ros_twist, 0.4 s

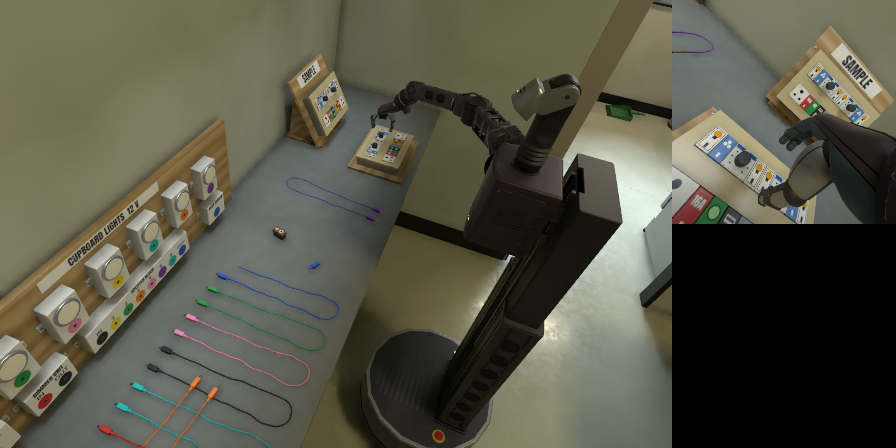R 514 -555 140, -2 0 -100, 100 2 -2, 58, tips 12 4 105, 20 75 105, 5 75 106, -8 34 55, -18 33 50. Base. Camera 213 920 1026, 20 -69 -70, -92 -37 10

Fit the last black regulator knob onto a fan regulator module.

twist: {linear: {x: -0.055, y: -0.114, z: 0.108}, angular: {x: 0.00, y: -0.02, z: 0.00}}
gripper: {position: 0.060}
thumb: {thumb_x: 0.000, thumb_y: 0.000, thumb_z: 0.000}
index: {index_x: 0.000, index_y: 0.000, index_z: 0.000}
middle: {middle_x: 0.000, middle_y: 0.000, middle_z: 0.000}
ring: {ring_x: 0.000, ring_y: 0.000, ring_z: 0.000}
little: {little_x: 0.000, little_y: 0.000, little_z: 0.000}
cmd_vel: {linear: {x: 0.000, y: 0.000}, angular: {z: 0.000}}
